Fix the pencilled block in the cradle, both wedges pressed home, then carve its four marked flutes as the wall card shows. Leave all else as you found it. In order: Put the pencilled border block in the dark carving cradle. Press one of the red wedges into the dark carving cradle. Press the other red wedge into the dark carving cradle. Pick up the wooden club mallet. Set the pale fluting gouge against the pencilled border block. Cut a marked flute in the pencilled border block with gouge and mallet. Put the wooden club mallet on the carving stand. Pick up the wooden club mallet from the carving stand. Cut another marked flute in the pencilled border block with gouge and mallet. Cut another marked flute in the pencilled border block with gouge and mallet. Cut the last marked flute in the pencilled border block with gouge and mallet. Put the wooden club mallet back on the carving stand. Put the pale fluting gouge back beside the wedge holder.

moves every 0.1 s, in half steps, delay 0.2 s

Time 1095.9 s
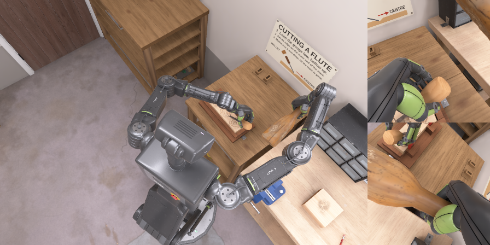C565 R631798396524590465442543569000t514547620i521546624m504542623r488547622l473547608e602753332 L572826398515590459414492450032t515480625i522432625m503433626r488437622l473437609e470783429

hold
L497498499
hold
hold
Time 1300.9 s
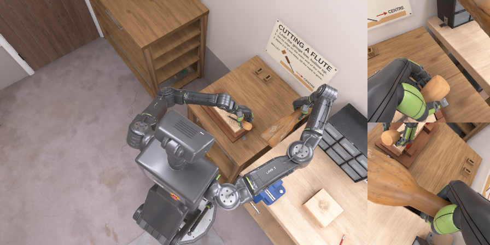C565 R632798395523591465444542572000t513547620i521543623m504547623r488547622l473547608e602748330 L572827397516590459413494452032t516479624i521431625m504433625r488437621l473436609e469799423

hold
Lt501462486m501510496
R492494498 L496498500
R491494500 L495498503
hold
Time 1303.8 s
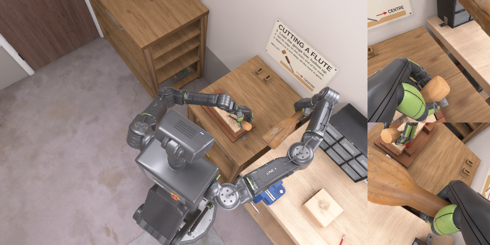C565 R634801394521592468443538572000t513547620i520543622m504547623r488547622l473547608e603750329 L572827397516590459413494452032t515479625i521431626m504433625r488437622l473436609e469799423

L494482501495500498500
R491494496 L492484502495502498500
L492490502495502498500
L494498501
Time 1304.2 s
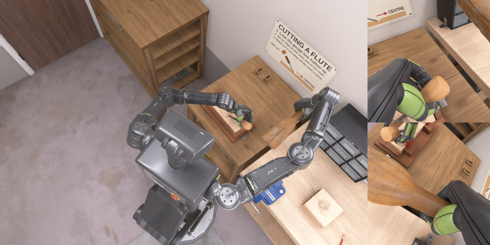C565 R634801394521592468443538572000t513547620i520543622m504547623r488547622l473547608e603750329 L572825397517589457413493452032t515479625i521431626m504433625r488437622l473436609e469799423

L495504498e499496503
hold
L497498499
hold
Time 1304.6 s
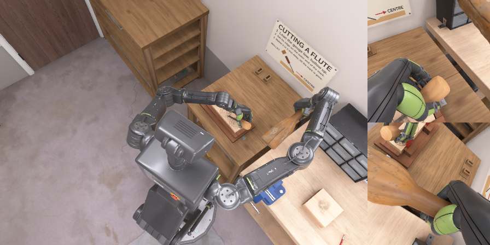C565 R633801394521592468443538572000t513547620i520543622m504547623r488547622l473547608e603750329 L571826397517588455412492453032t515479625i521431626m504433625r488437622l473436609e468798424

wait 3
L496498500
L495498503
hold
L496496500
hold
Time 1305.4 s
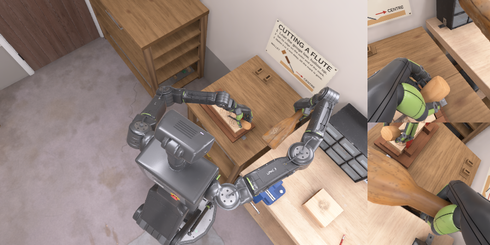C565 R633801394521592468443538572000t513547620i520543622m504547623r488547622l473547608e603750329 L571826398517588455412493453032t515479625i521431626m504433625r488437622l473436609e467798424

hold
R457514542501516497500 L497498499
R420538588507534492500
R407558609514540492500e486516533
R429550584514532497500 L496498500
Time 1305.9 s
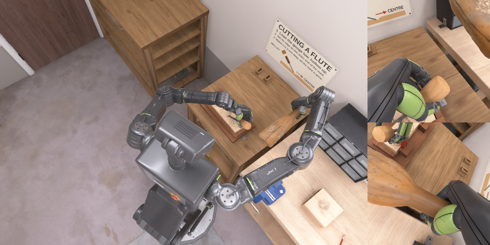C565 R629804400521592468449538577000t513547620i520543622m504547623r488547622l473547608e603751329 L572826398517588455412493453032t515479625i521431626m504433625r488437622l473436609e467798424

R508476477494494506500
R576402384475462513500t515537477i497474481 Lt511460485r500506498
R578404383478468510500t514535478i497473480
R528454442489486508500i497471479
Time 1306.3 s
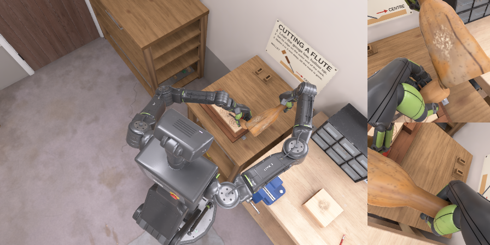C565 R624806407522592467454540579000t513547620i520543622m504546623r488547622l473547608e601753334 L571826399517587455412493453032t513480624i521432625m504433625r488436622l473436609e467798424

R498486488496498505500
Lt503462486i499523493
hold
hold
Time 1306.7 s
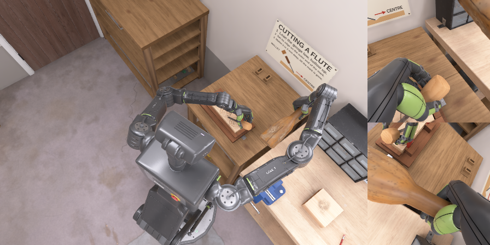C565 R632798395524590464445543571000t513547620i520543622m504547623r488547622l473547608e602749331 L572826397517588455412493453032t518478624i521431626m504433625r487438621l473436609e468798424

hold
hold
L498496496t501463486i500524492m501510496
L498496496
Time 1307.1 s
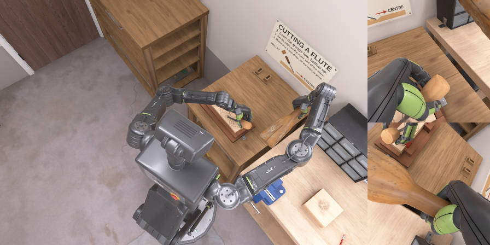C565 R632798395524590464445544571000t513547620i520543622m504547623r488547622l473547608e602749331 L571826398517588455412492453032t518478624i520430626m504432625r487438621l473436609e467798424

hold
hold
hold
hold
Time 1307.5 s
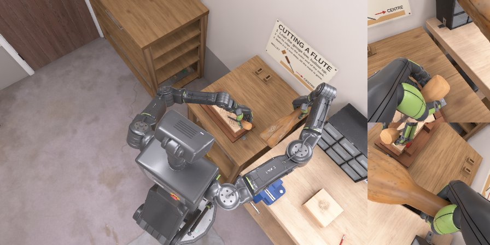C565 R632797396524590464445544571000t513547620i520543622m504547623r488547622l473547608e602749331 L572826397517588455412493453032t517478624i521430626m505432625r487437621l473436609e468798424

L496490502
L498488505
L498494505t500463486m500510496
L497504504
hold
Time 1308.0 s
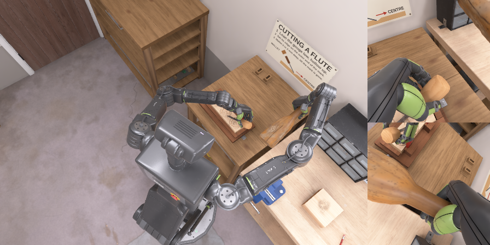C565 R632797395524590464445544571000t513547620i520543622m504547623r488547622l473547608e602749331 L572825398517588455412492453032t517478624i521430626m505432625r487437621l473436609e468798424

hold
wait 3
L496498502
L495498503
hold
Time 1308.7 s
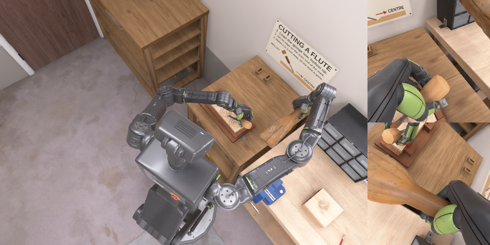C565 R632797395524590464445544571000t513547620i520543622m504547623r488547622l473547608e602749331 L572826398517588455412493453032t516478624i521430626m504432625r487437621l473436609e468798424

hold
hold
L496496497
L495496496
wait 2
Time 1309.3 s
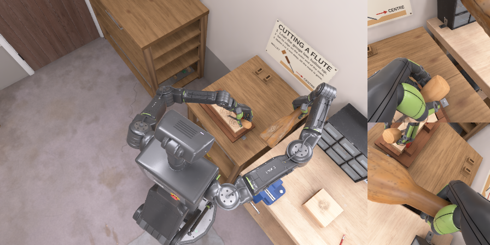C565 R632797395524590464445544571000t513547620i520543622m504547623r488547622l473547608e602749331 L572826399517588455412493453032t516478624i521430626m504432625r487437621l473436609e468798424

hold
R468524549505510502500e486510528
R440554600515522499500e475524547 L497498499
R420572618520532499500e475534547 L497498499
R429562593516532500500
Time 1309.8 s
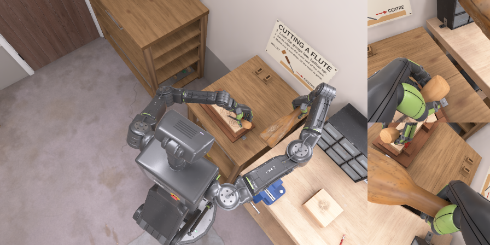C565 R630800399524591465447542574000t513547620i520542622m504547623r488547622l473547608e601749332 L572826398517588455412493453032t516478624i521430626m504432625r487437621l473436609e468798424

R483502511500506504500
R538440436486480508500t515537477i497474481 Lt508461486i500519493r501506498
R578406392479468507500t515536477 L504492486t510460486
R562424405480472509500t514534478i497473481 L499498494500500500500
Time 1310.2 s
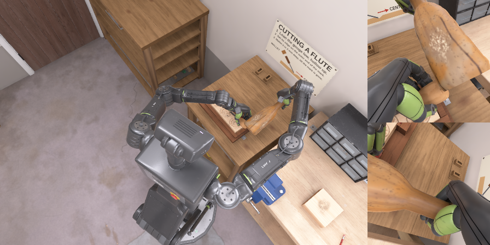C565 R620811415522593470457537582000t513546620i520541622m504546623r488547622l473548608e597754339 L571827400517588455412492452032t508480624i521434625m504433625r487434622l473436609e467798424

R523458449489486508500i497472479
R494486485
hold
hold
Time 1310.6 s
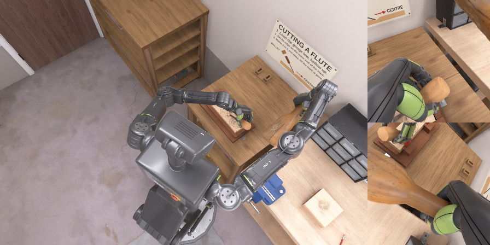C565 R634797399525590465442543569000t513547620i520542622m504547623r488547622l473547608e596750341 L572826398517588455412492453032t513480624i521432625m505433625r487436621l473436609e468798424

Lt507461486i499521493r501505499
hold
L498496496
hold
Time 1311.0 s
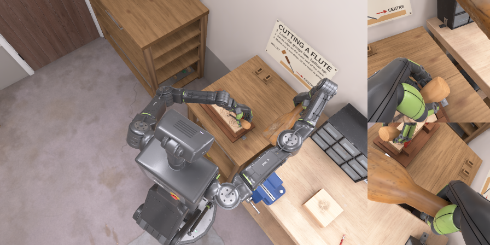C565 R634797400526590464442544569000t513547620i520542622m504547623r488547622l473547608e595750341 L572826399517587454412492453032t513480624i522432625m505433625r487436621l473436609e467798424

L497496499
L497496499
hold
hold
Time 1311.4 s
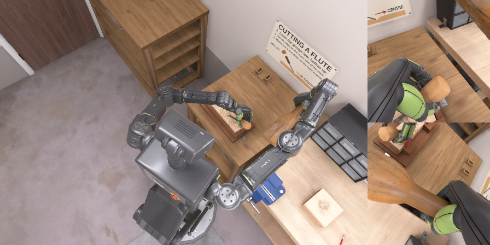C565 R634797399526590464442544569000t513547620i520542622m504547623r488547622l473547608e595750341 L572826398517587455412492453032t515479624i522432625m505433625r488437622l473436609e468798424

L496492497
L495488496
L494492497
L495502498
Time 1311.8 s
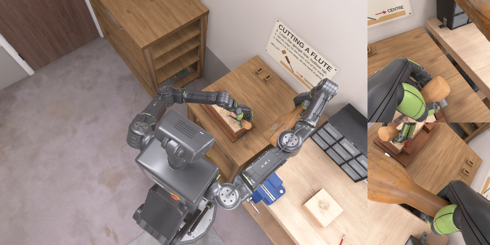C565 R634797399526590464442544569000t513547620i520542622m504547623r488547622l473547608e595750341 L572826398517587455412492453032t515479624i522432625m505433625r488437622l473436609e468798424

L495504498
hold
hold
Lt506461485r500505498
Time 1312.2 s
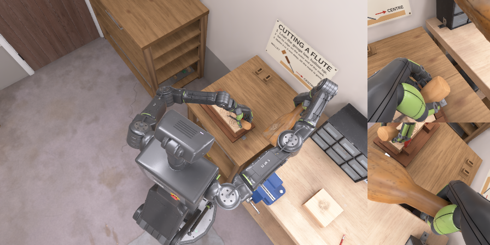C565 R634797399526590464442544569000t513547620i520542622m504547623r488547622l473547608e595750341 L572826398517587455412492453032t515479624i522432625m505433625r488437622l473436609e468798424

hold
hold
L496498500
L496498502
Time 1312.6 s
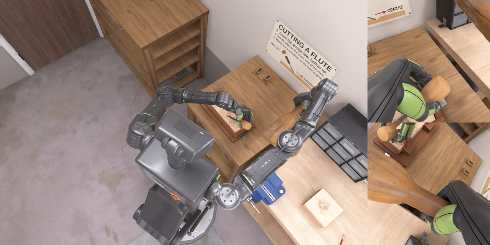C565 R634797399526590464442544569000t513547620i520542622m504547623r488547622l473547608e595750341 L572826398517587455412492453032t517479624i522431626m505433625r487437621l473436609e468798424

hold
hold
hold
L498492501
L499488503
